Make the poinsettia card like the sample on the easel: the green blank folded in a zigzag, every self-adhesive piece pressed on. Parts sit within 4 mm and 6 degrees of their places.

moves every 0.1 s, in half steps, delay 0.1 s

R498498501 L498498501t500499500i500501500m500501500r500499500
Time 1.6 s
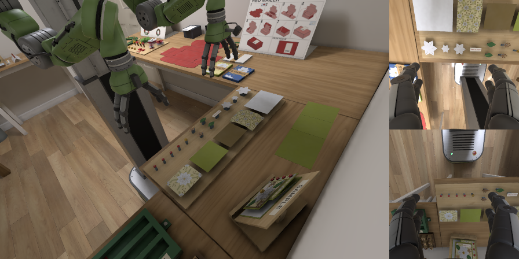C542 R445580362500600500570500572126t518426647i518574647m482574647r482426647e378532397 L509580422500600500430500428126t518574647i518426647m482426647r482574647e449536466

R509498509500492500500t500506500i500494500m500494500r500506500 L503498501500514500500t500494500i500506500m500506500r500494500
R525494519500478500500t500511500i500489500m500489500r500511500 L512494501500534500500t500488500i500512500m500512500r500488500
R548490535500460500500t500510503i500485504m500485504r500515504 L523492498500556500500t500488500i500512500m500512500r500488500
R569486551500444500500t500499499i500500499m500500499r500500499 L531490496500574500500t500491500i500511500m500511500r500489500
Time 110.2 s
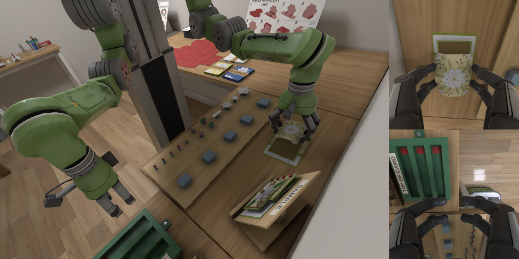C542 R432602306502600503429500571022t518481631i518519630m482519631r482481630e426555380 L554614357500600500424500565064t518540647i518460646m482460647r482540646e519556426

hold
hold
hold
L494514496
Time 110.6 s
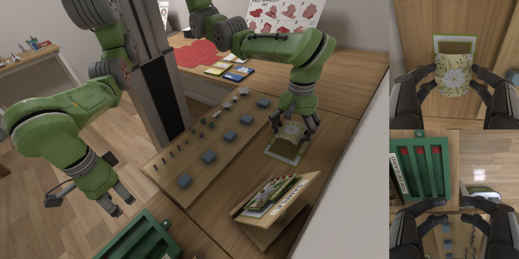C542 R432602306502600503429500571022t518481631i518519630m482519631r482481630e426555380 L555614357500600500424500565064t518540647i518460646m482460647r482540646e519556426

L489528492500498500500
L489532492
L492532493
L494528496
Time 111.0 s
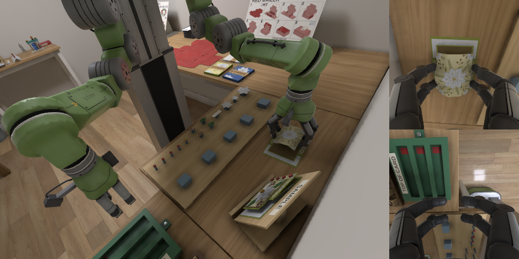C542 R432602306502600503429500571022t518481631i518519630m482519631r482481630e426555380 L553619355500600500423500564064t518540647i518460646m482460647r482540646e519557424

L498520501
L499510503t500502500i500499500m500499500r500501500
Lt500504500i500497500m500497500r500503500
L499500503t500505500i500495500m500495500r500505500
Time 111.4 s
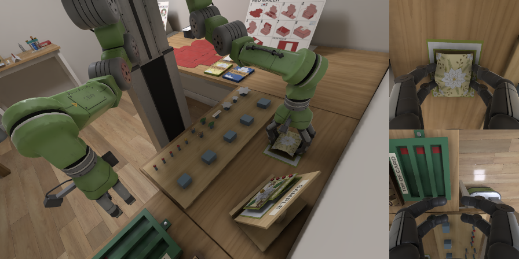C542 R432602306502600503429500571022t518481631i518519630m482519631r482481630e426555380 L552623354500600500423500564065t518540647i518459646m482459647r482540646e519558424

hold
hold
hold
hold
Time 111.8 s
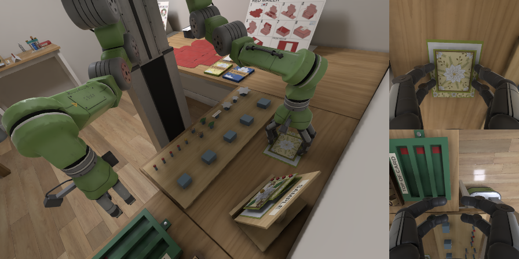C542 R432602306502600503429500571022t518481631i518519630m482519631r482481630e426555380 L552624354500600500423500564074t518545647i518455646m482455647r482545646e519559424

L500490504
L500484504t500497500i500503500m500503500r500497500
L501488502t500491500i500509500m500508500r500491500
Lt500488500i500512500m500512500r500488500
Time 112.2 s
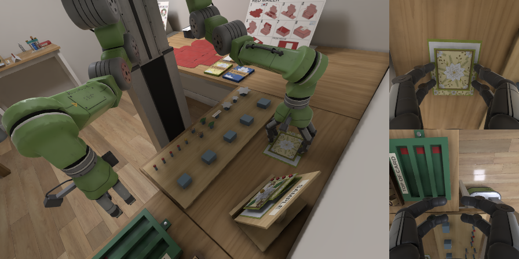C542 R432602306502600503429500571022t518481631i518519630m482519631r482481630e426555380 L552622354500600500423500564072t518544647i518456646m482456647r482544646e519558424

Lt500498500i500503500m500503500r500497500
Lt500499500i500501500m500501500r500499500
Lt500497500i500503500m500504500r500497500
Lt500496500i500504500m500504500r500496500
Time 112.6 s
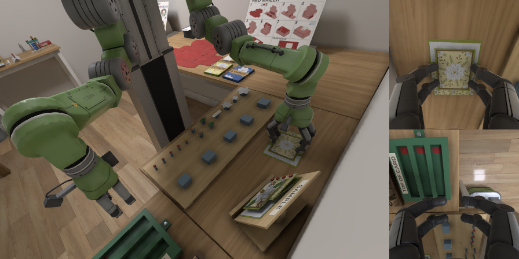C542 R432602306502600503429500571022t518481631i518519630m482519631r482481630e426555380 L552622354500600500423500564059t518538647i518462646m482462647r482537646e519558424

Lt500498500i500502500m500502500r500498500
Lt500498500i500502500m500502500r500498500
Li500502500m500503500r500498500
hold
Li500501500m500501500r500499500
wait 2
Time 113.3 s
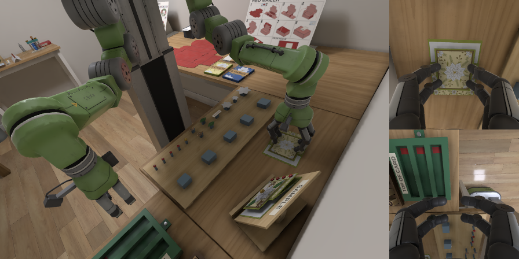C542 R432602306502600503429500571022t518481631i518519630m482519631r482481630e426555380 L552622354500600500423500564049t518532647i518467647m482467647r482533646e519558424

L499500503t500501500
hold
L499500503
L500508504
L500516504
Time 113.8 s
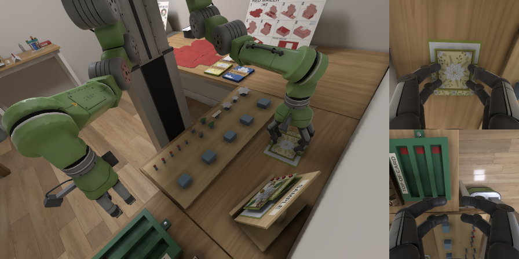C542 R432602306502600503429500571022t518481631i518519630m482519631r482481630e426555380 L552622354500600500423500564050t518533647i518467647m482467647r482533646e519558424

L501520502
L501518502
L498520505
Lm500498500
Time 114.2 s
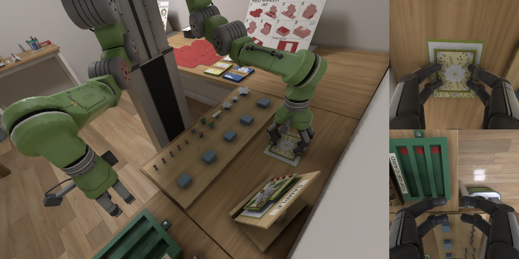C542 R432602307503600502429500571022t518481631i518519630m482519631r482481630e426555380 L552624354501600500423501564049t518533647i518468646m482468646r482534646e519559424

hold
Li500499501
Lm500498501r500498502
R499498503 L498516505t500499500
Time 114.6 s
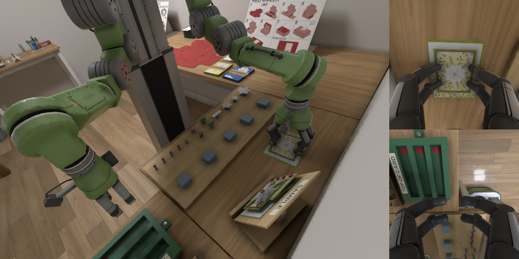C542 R432602306503600502429500570022t518481631i518519630m482519631r482481630e426555380 L552624354501600500423501564050t518533647i518468646m482468646r482534646e519559423

R487498505 L498508505i500498501r500497502
R468498507 L498496505t500497500i500502501m500501501r500497501
R444498513 L496478506t500492500i500508500m500508500r500493500
R424496518 L492460511t500488500i500512500m500512500r500488500
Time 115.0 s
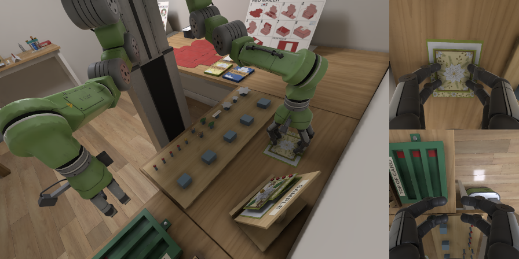C542 R428602307503600503429500571022t518481631i518519630m482519631r482481630e425555381 L552623354500600501423500564048t518532647i518467647m482467647r482532647e519558424

R415496523 L468458534498502501500t500494500i500506500m500506500r500495500
R417496522 L444472562500504500500i500503499m500503499r500496499
R433498518 L431486575t500498500i500502500m500503500r500497500e453530571
R456498511 L429492576501502502500i500503499m500503499r500496499
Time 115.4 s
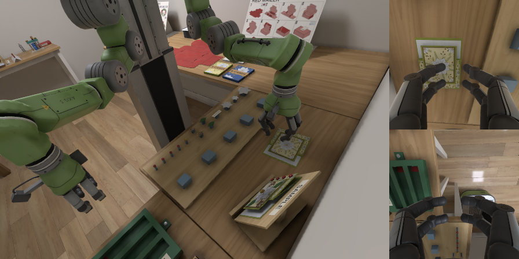C542 R410601311503600502429501571022t518481631i518519630m482519631r482481630e421556384 L544616362501600499424501565032t518524647i518476647m482476647r482524647e514559431

R480500505 L428496575501504502500
L428496575503504501500t500498500i500502500m500502500r500498500
R501498502 L428496575503504501500m500502500r500498500
L429494576t500498499i500501500e465508576
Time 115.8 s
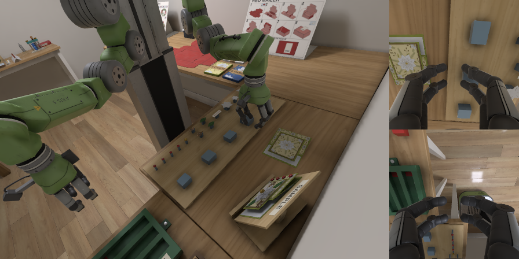C542 R406602312503600503429500571022t518481631i518519630m482519631r482481630e419556384 L529615378501600499426501567026t518521647i518478646m482479646r482521646e504564449

L427494577501504502500t500499500m500501500r500499500e466516575
L427496577t500498500i500502500m500501500r500499500e471514575
Re500500500 L428496575504504503500t500500501e476512573
L432496570e483506569
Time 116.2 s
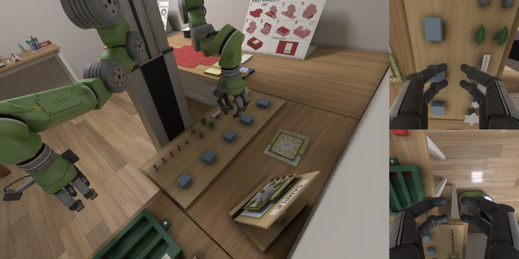C542 R406601312503600503429500571022t518481631i518519630m482519631r482481630e419557384 L513614394501600499428501569023t518519647i518480646m482480646r482519646e496567466

L447498556503502501500t500501500e490506555
Re500502500 L464500540501502502500e494506537
L482500522e497504517
hold
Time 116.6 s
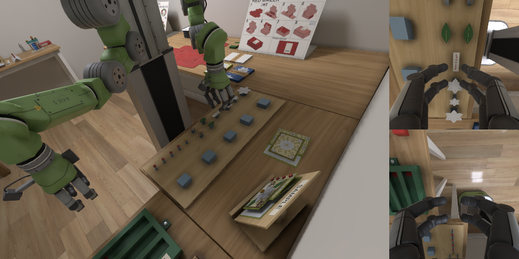C542 R406601312502600503429500571022t518481631i518519630m482519631r482481630e419557384 L503613405500600499429501570023t518520647i518481646m482481646r482519646e493569478

hold
hold
hold
hold
L493506495
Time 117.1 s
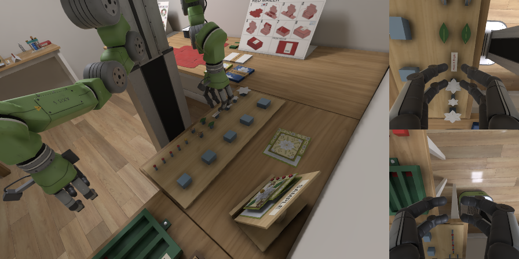C542 R406602312502600503429500571022t518481631i518519630m482519631r482481630e419557384 L503613405500600500429500570023t518520647i518481646m482481646r482519646e493569479

L485514488
L484520486
L487522488500502500500
L493522495
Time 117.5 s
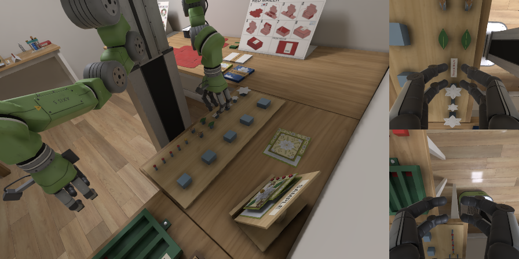C542 R406601312502600502429500571022t518481631i518519630m482519631r482481630e419557384 L500616402500600500429500570023t518520647i518481646m482481646r482519646e494570477

L497522499
L501514502
hold
hold
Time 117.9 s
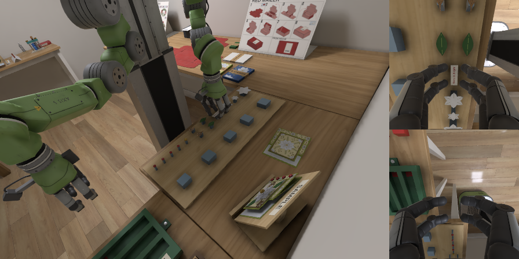C542 R406602312502600503429500571022t518481631i518519630m482519631r482481630e419557384 L499620401500600500430500571023t518520647i518481646m482481646r482519646e494572476

hold
Lt500495500i500504500m500504500r500496500
hold
Lt500495500i500504500r500496500
Lt500496500i500504500m500504500r500496500
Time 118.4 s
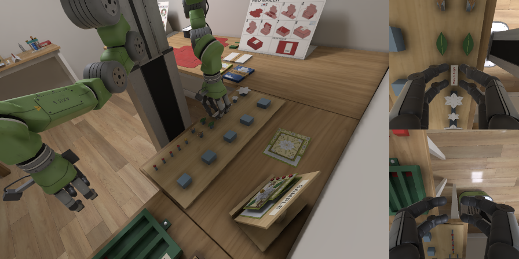C542 R406602312502600503429500571022t518481631i518519630m482519631r482481630e419557384 L500620401500600500430500571017t518516647i518483646m482483646r482517646e494572477

Li500504500m500504500r500496500
Lt500498499i500501499m500501499r500499499
hold
Li500500499
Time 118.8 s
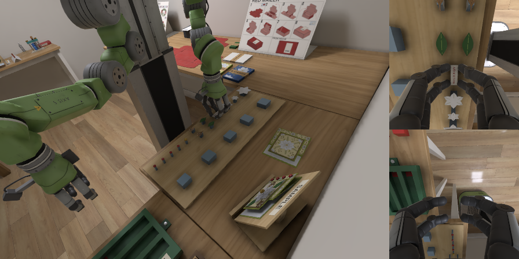C542 R406601312502600503429500571022t518481631i518519630m482519631r482481630e419557384 L499620401500600500430500571012t518514647i518486647m482486646r482514647e494572477

hold
Lr500499500
hold
Lt500499500
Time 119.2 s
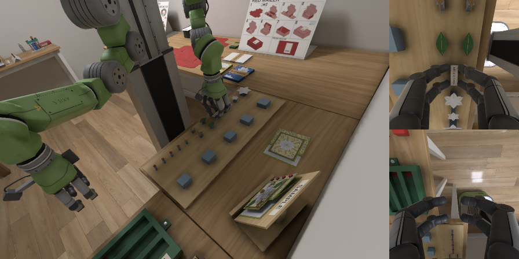C542 R406602312502600503429500571022t518481631i518519630m482519631r482481630e419557384 L499620401500600500430500571012t518514646i518485646m482485645r482515646e494572477

Lt500500501r500500499
Lt500501500i500499500m500499500r500501500
Lt500502500i500498500m500498500r500502500
Lr500502500
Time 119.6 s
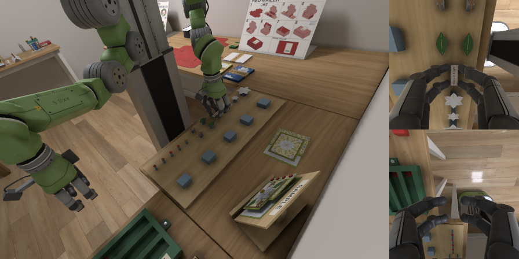C542 R406602312502600503429500571022t518481631i518519630m482519631r482481630e419557384 L499620401500600500430500571013t518514647i518485646m482485645r482515645e494572477

Li500499500m500501500
Lt500502500m500500501
Li500499501m500499501r500501501
Lm500498501
Li500499501r500501501
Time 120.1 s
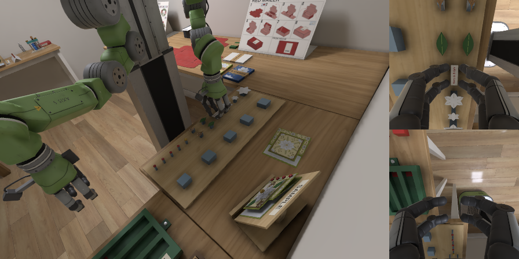C542 R406602312502600503429500571022t518481631i518519630m482519631r482481630e419557384 L500620401500600500430500571019t518518647i518483647m482483646r482518646e494572477

Lt500495500i500505500m500504500r500496500
Lr500495500
Lt500495500
Lt500499499i500502499m500501499r500498499
Lt500499499r500499499
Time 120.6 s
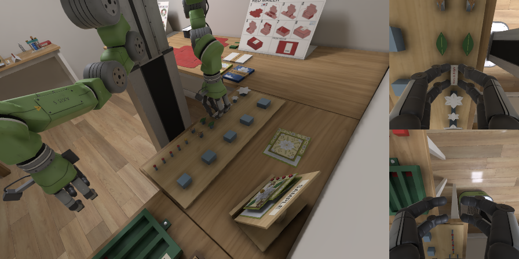C542 R406602312502600503429500571022t518481631i518519630m482519631r482481630e419557384 L500620401500600500430500571012t518514647i518486647m482486646r482514647e494572477

hold
hold
hold
L499498503500494500500m500501500
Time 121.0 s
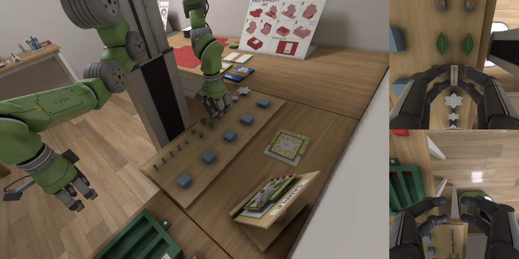C542 R406602312502600503429500571022t518481631i518519630m482519631r482481630e419557384 L500620401500600500430500571012t518514647i518486646m482486646r482515646e494572477

L499498503500490500500
L501500502500488500500
L501500502500488500500r500499500
hold
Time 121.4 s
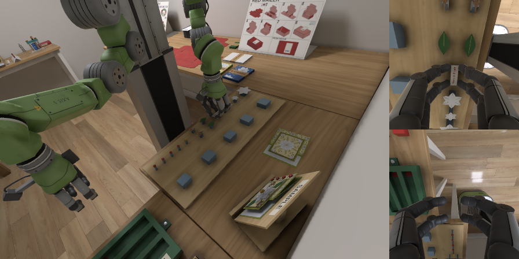C542 R406602312502600503429500571022t518481631i518519630m482519631r482481630e419557384 L500620401500600500425500566012t518515647i518487646m482485646r482514646e494571477

hold
L501500502500502500500
L503498501500506500500
L503498501500506500500
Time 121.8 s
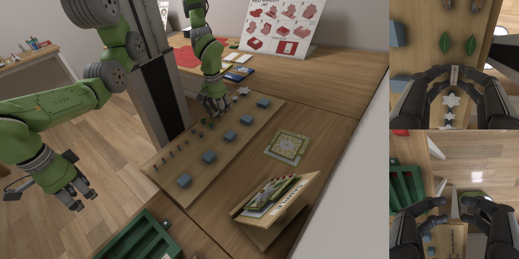C542 R406602312502600503429500571022t518481631i518519630m482519631r482481630e419557384 L500620401500600501425499566012t518515647i518487646m482485646r482514646e494571477

L502500499497506499500
L502500499
L503498501500502500500
hold
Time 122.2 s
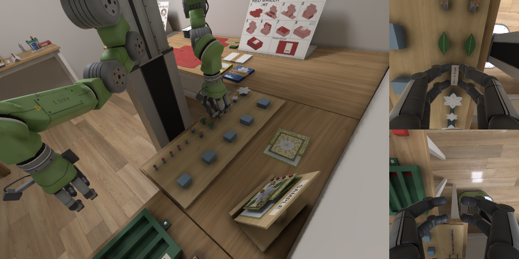C542 R406601312503600502429500571022t518481631i518519630m482519631r482481630e419557384 L500620401500600500427500568012t518515647i518487646m482486646r482515646e494572477

hold
L502500499
hold
L502498499500502500500
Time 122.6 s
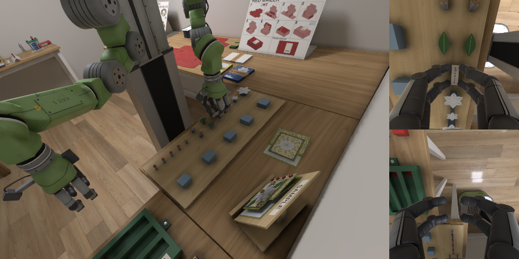C542 R406601312503600502429500571022t518481631i518519630m482519631r482481630e419557384 L500620401500600500427500569012t518516647i518487646m482486646r482515647e494571476

hold
L503500501500502500500i500502500m500501500r500497499
hold
hold
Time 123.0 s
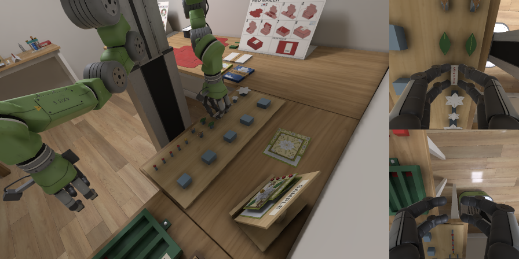C542 R406602312502600503429500571022t518481631i518519630m482519631r482481630e419557384 L500620401500600501428500570012t518514647i518487646m482486646r482514646e494571476

Li500502499m500502499
L499498503r500499499
L499496503
L501492502t500498500m500501500
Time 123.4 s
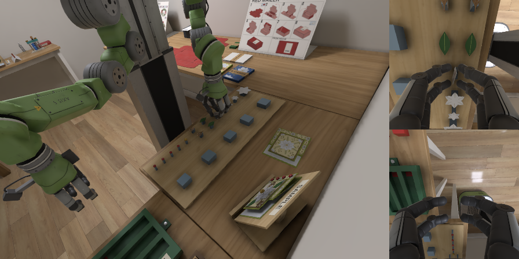C542 R406602312502600503429500571022t518481631i518519630m482519631r482481630e419557384 L500620401500600500428500570009t518513646i518488646m482487645r482513645e494571476

L504478498
L505472497t501500500i500499501m500498501r500502501
L504482500t500499499i500501500m500500501r500500501
Lt500500501i500500501
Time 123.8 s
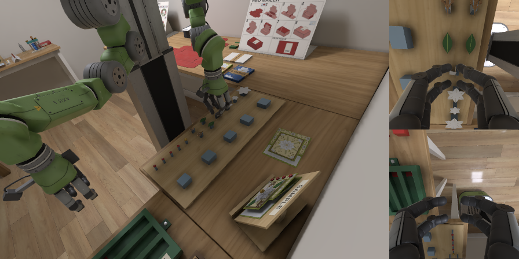C542 R406602312502600503429500571022t518481631i518519630m482519631r482481630e419557384 L501616400500600500428500570008t519512646i518488646m482487646r482513646e494569475

Lt500499500i500501500m500501500r500499500
Lt500499500
Lt500501500i500500501m500501500r500499500
Lt500501500
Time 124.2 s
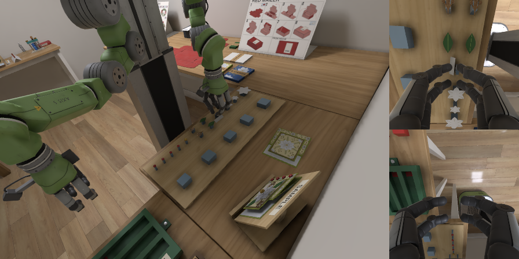C542 R406602312502600503429500571022t518481631i518519630m482519631r482481630e419557384 L501616400500600501428500570007t519511646i518488646m482488646r482513646e494569475

hold
hold
Li500500499
hold
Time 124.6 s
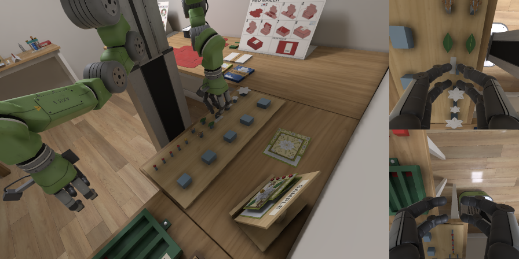C542 R406602312502600503429500571022t518481631i518519630m482519631r482481630e419557384 L501616400500600501428500570008t519512646i518488647m482488646r482512646e494569475

hold
hold
Lt500504502i500496502m500496502r500504502
Lt500520505i500480505m500483504r500519505
Lt500540506i500467506m500458505r500533506
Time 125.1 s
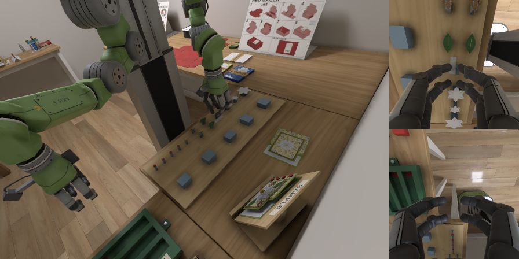C542 R406602312502600503429500571022t518481631i518519630m482519631r482481630e419557384 L501616400500600501428500570012t519514647i518487647m482487647r482514647e494569475

Lt500553499i500454502m500448500r500546502
Lt500542496i500456497m500460499r500539499
Lt500521496m500474495r500525497
Lt500509497i500482495m500486496r500518495
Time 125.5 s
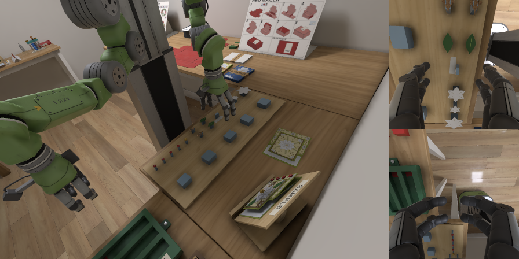C542 R406602312502600503429500571022t518481631i518519630m482519631r482481630e419557384 L501616400500600501428500570114t519568649i518438651m482437650r482560651e494569475

Lt500504498r500512496
hold
Lt500492499i500502499m500502499r500500498
Lt500485500i500508500m500509500r500491500
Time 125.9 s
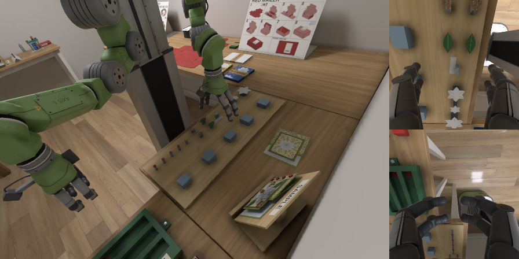C542 R406602312502600503429500571022t518481631i518519630m482519631r482481630e419557384 L501616400500600501428500570126t519573647i518427647m482427647r482573647e494569475

Li500511500m500511500r500489500
Lt500491500i500511500m500511500r500489500
Li500510499m500510499r500490499
L501498502500502500500t500497499i500510499m500510499r500490499
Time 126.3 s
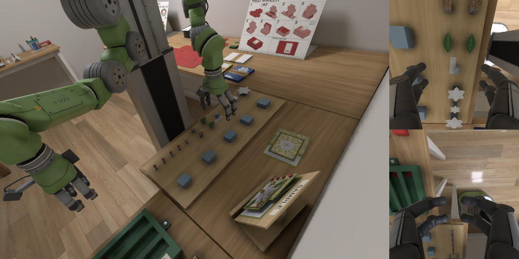C542 R406602312502600503429500571022t518481631i518519630m482519631r482481630e419557384 L501616400500600501428500570102t519558647i518439647m482439647r482561647e494569475

Lt500497500i500510500m500511500r500489500
Lt500495500i500512500m500512500r500488500
L501500502t500493500i500512496m500513495r500487495
L501500502500502500500t500492500i500512493m500512492r500488492
